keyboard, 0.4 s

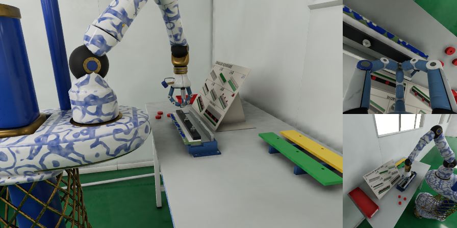R 34 303 1052, 0 100 1, -16 -1 99, 12, tips 0 -14 132, 12 6 132, -13 7 133. Base. Camera 406, -1 30 95, 100 4 0

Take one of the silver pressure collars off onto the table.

> d17 r4 s92 x12 index 1 1 1 middle 0 -1 0
